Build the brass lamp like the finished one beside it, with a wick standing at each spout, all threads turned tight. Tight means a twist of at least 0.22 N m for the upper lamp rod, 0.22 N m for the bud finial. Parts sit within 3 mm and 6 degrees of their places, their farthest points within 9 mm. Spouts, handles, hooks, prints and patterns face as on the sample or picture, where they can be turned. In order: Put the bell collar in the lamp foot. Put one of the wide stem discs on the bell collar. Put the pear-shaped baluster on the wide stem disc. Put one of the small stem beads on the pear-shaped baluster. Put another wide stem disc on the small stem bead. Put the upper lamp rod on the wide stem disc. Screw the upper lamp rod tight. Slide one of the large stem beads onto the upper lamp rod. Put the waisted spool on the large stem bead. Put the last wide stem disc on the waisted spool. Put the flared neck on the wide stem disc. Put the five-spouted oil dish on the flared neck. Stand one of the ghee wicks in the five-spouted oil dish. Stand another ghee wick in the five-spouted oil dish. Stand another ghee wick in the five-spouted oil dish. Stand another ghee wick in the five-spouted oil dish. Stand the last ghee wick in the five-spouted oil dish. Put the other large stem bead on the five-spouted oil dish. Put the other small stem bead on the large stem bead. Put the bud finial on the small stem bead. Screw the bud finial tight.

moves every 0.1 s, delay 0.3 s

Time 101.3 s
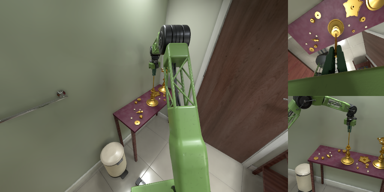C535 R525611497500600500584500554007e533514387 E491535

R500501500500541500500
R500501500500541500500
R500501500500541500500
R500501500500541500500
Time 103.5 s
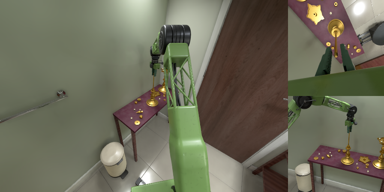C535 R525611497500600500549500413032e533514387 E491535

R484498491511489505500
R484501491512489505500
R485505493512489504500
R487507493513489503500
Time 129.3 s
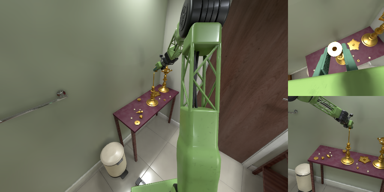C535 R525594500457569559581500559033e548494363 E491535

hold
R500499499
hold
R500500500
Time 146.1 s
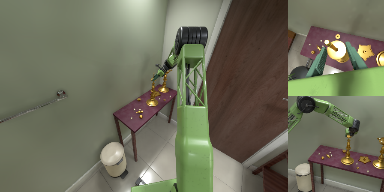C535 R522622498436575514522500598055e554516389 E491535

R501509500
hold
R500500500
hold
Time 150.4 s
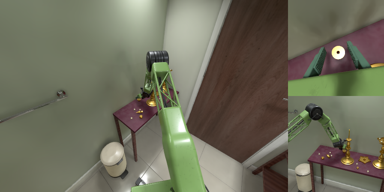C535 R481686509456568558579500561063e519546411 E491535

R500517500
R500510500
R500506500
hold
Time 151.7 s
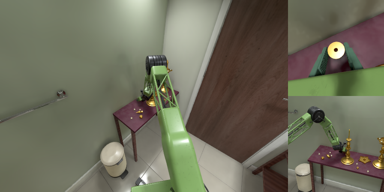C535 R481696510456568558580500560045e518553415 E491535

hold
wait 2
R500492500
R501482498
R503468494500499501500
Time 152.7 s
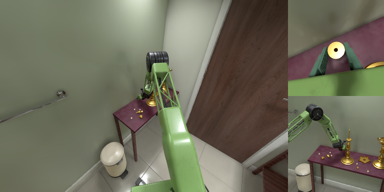C535 R482687508455568558579500561045e519547412 E491535

R508450483499498502500
R508450482499498502500
R508450483499498502500
R509451483499498502500
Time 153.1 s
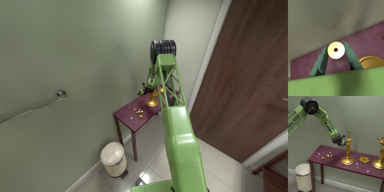C535 R485665501451567555577505563045e524530401 E491535

R509451483500498501500
R509450484
R510450486500499500500
R514451489
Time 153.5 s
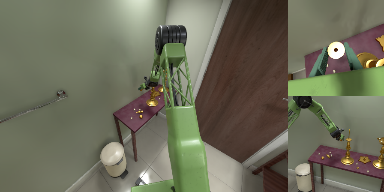C535 R489644493448567553576507565045e529514387 E491535

R518451493500499500500
R522453498501500499500
R526455503
R530458509501502498500
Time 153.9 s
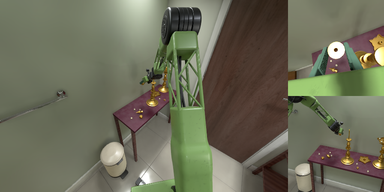C535 R494622487447567553575507566045e533501372 E491535

R533462515501503498500
R534468519502503498500
R534474522502503497500
R529481520501503497500
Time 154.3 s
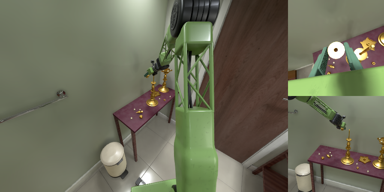C535 R506602490450567554576504565045e539493362 E491535

R522489516501503498500
R514500510
R506507505
R502506502500501500500
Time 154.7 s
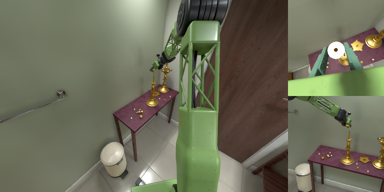C535 R520593498455568557579500562045e545492361 E491535

R500502500
hold
hold
R500500500
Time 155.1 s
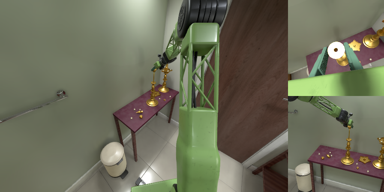C535 R523594500456568558580500560045e546494363 E491535

R500501500
R500504500
R500505500
R500504500
R500504500
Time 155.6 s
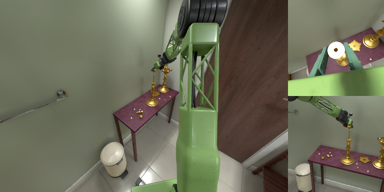C535 R523595500456568558580500560045e546494363 E491535

R500504499
R500504499
R500503500
R500502500
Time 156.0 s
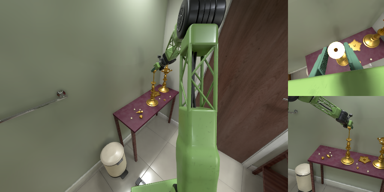C535 R523597500456568558580500560045e546495364 E491535

hold
hold
hold
R500508500
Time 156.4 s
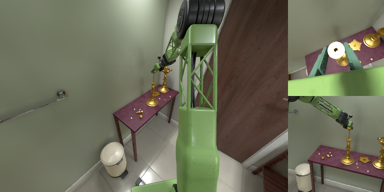C535 R523599500456568558580500560045e546495365 E491535

R500518500
R500527501
R500531500
R500533500
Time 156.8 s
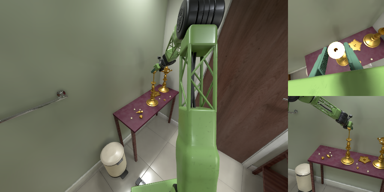C535 R523600500456568558580500560045e546495366 E491535

R500532500
R500529500
R500523500
R500516499
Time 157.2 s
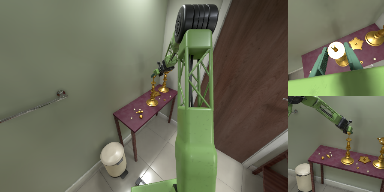C535 R523613500456568558580500560045e547500371 E491535

R500511499
R500504500
hold
R500500500
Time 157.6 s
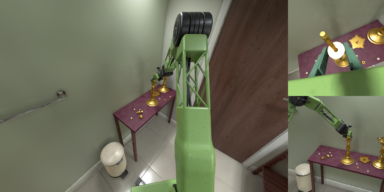C535 R522624500456568558580500560045e547504377 E491535

hold
R500501500500500500510
R500501500500500500509
hold
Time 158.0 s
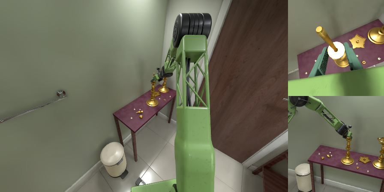C535 R522625500456568558580500560045e547505377 E491535

hold
R501499499
R504495495
R508491490
R514493484499500500500
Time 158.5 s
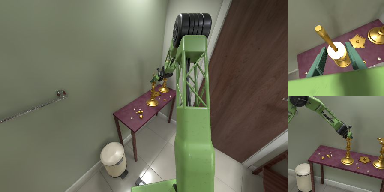C535 R522625500456568558580500560054e547505378 E491535

R520502480497501500500
R527515477495501500500
R530525477493501501500
R530534484493501501500
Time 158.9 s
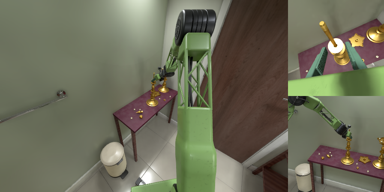C535 R526623496456569558580500560054e549502374 E491535

R526538493494500501500
R518539509496499501500
R510537524498498501500
R501534534499497500500
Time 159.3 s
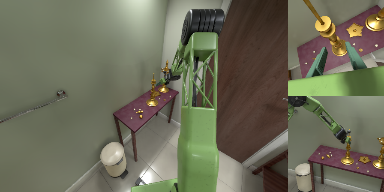C535 R538632487456573553581506558054e556503375 E491535

R496529539501496500500
R493527542503496500500
R494528543503496500500
R493530542503496500500
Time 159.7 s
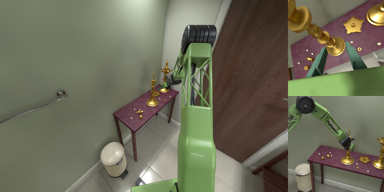C535 R543649496454574548579510561054e561516388 E491535

R494530541503496500500
R494530541503497500500
R495530541504497500500
R495531541504497500500
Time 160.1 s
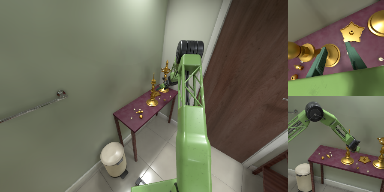C535 R541661514451573548575507566054e561533403 E491535

R495531540504497500500
R496528536504497500500
R497523530504498500500
R498517522504499500500
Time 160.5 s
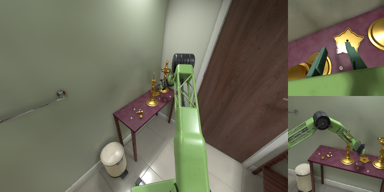C535 R538675532448571548571504570054e561553416 E491535

R498510515
R499504507
R499501502501500499500
hold
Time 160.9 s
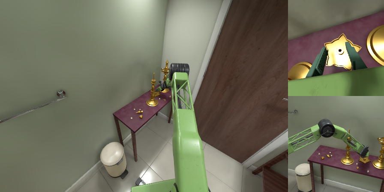C535 R537686545446569549568501573054e561570425 E491535

R500500500500500500500
hold
R500501500500500500482
R500506500
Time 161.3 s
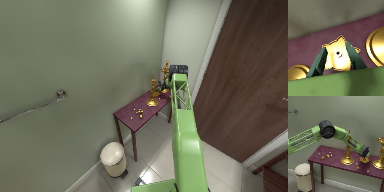C535 R537687547447568550568499573054e560572425 E491535

R500512500
R500518500
R500520500
R500517500
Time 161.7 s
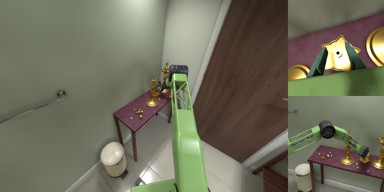C535 R537688547447568550568499573047e560572426 E491535

R500512500
hold
R500501500
hold
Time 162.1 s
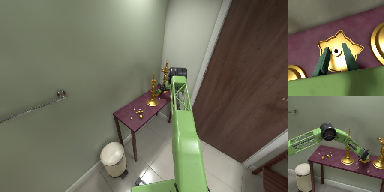C535 R537696547447568550568499573036e560578428 E491535

hold
R500500500500500500464
hold
hold
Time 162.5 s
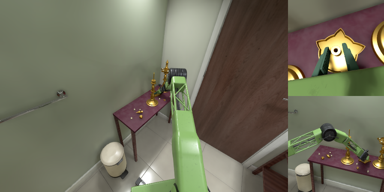C535 R537697547447568550568499573036e561579428 E491535

hold
hold
hold
hold
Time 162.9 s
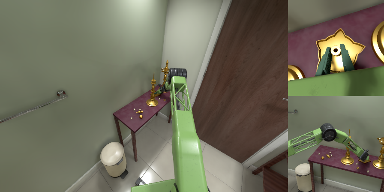C535 R537697547447568550568499573026e561579428 E491535

hold
R500492499
R498484497499499500500
R494475489498498501500
R491472481498497501500
R489463477498496501500
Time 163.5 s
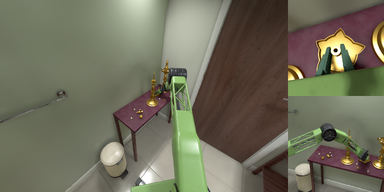C535 R537697547447568550568499573025e560578428 E491535

R488457476498495501500
R490453481500495501500
R493449487501495501500
R496448492502495501500
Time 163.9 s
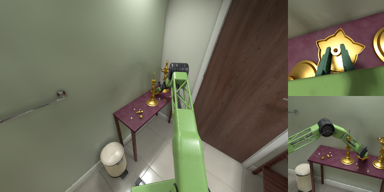C535 R533684540444569546565502576025e559565423 E491535

R497447495503495501500
R498447498504496501500
R499447499504496500500
R499447500504496500500
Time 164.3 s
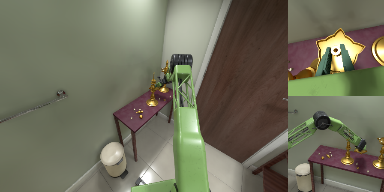C535 R530662533440568542559502580025e558550415 E491535

R499448500504496500500
R500448500505496499500
R500447500505496499500
R499447498505496500500
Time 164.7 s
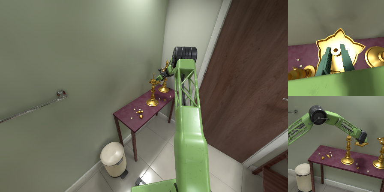C535 R529639533437565542554497584025e558538407 E491535

R498448495504496500500
R497450488503495499500
R495453481502495498500
R493460471499494499500
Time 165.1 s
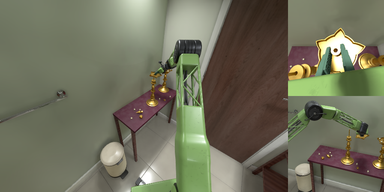C535 R529616532435563543549491587025e558529400 E491535

R491468461497494499500
R490481455494494499500
R488491451492494499500
R489502458492495500500
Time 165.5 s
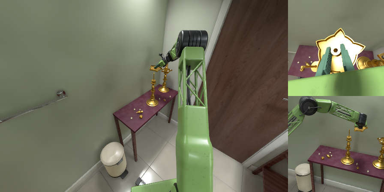C535 R527596524433563539542488590025e557518391 E491535

R491507467494497500500
R495511480496498500500
R498512490
R500509497499499500500
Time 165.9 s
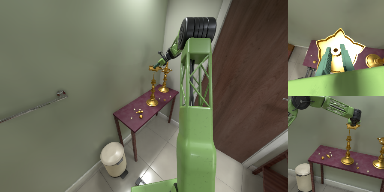C535 R522591505431567528535496594025e554507380 E491535

hold
hold
hold
hold
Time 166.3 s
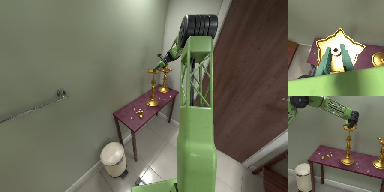C535 R521595499431568524533500595025e554506378 E491535

R500502501
R500505501500501500500
R500505500
R501504499
R501504500
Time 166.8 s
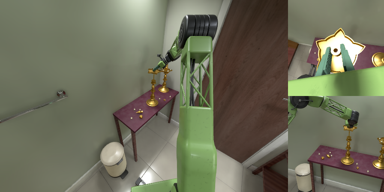C535 R521596499431568524532500595025e554506379 E491535

R500504500
R500504500
R500504500
hold
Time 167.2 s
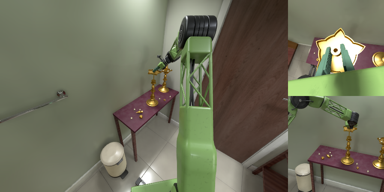C535 R521598499431568524533500594025e554506379 E491535

R500500500
hold
hold
R500500500
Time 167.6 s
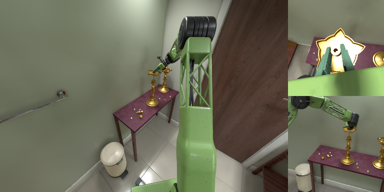C535 R521600499431568524533500594025e554507380 E491535

R500505500
R500512500
R500520500
R500524500
R500526500
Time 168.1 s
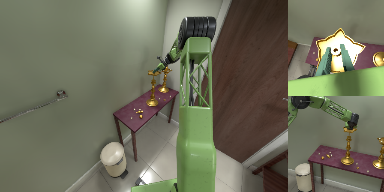C535 R521601499431568524533500594025e554507380 E491535

R500526500
R500521500
R500515500
R500510500
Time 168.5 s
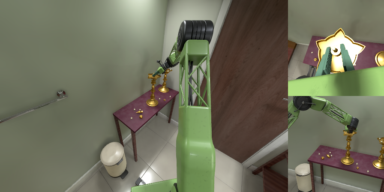C535 R521611499431568524533500594025e554511384 E491535

R500508500
hold
hold
hold
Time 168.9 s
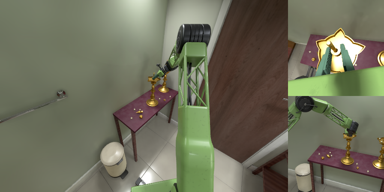C535 R521619499431568524533500594025e554513386 E491535

R500500500500500500511
hold
hold
hold
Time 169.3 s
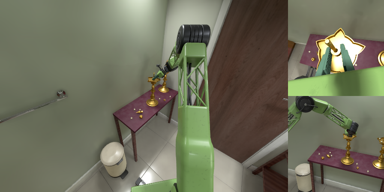C535 R521620499431568524533500594025e554514387 E491535

R503497499
R509492497
R519486493500501500500
R530482488500503499500
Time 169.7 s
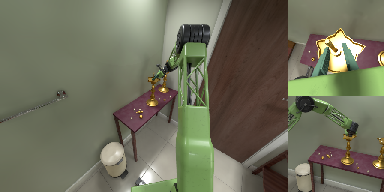C535 R521620499431568524533500594036e554514387 E491535

R538484486501506498500
R542492487501508498500
R539508492500508498500
R532524499499507497500
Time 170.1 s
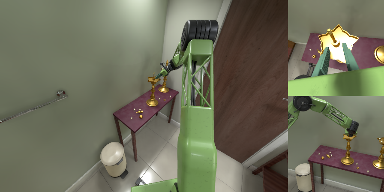C535 R531613495433569527536499593036e558510382 E491535

R522538507497506497500
R513546512497505497500
R506550515497503497500
R501551517497502498500
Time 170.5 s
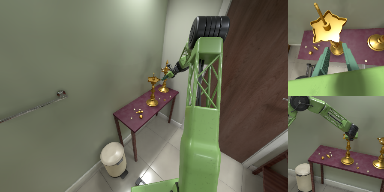C535 R546619493439571534547498588036e565507378 E491535

R499551518498502498500
R497550517498502498500
R497549517498501498500
R498550518498501498500
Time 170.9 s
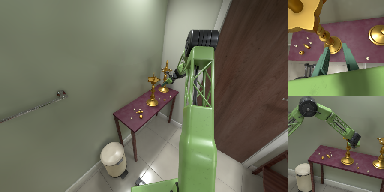C535 R549641500443575533551501586036e567518389 E491535

R498550518499502497500
R497550518500502497500
R497547517499501498500
R498542516499501498500
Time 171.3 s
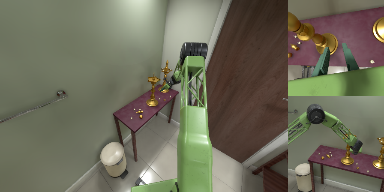C535 R548663507445578532552502585036e567533402 E491535

R499533512500501498500
R499523508
R500513504
R500505502500500499500
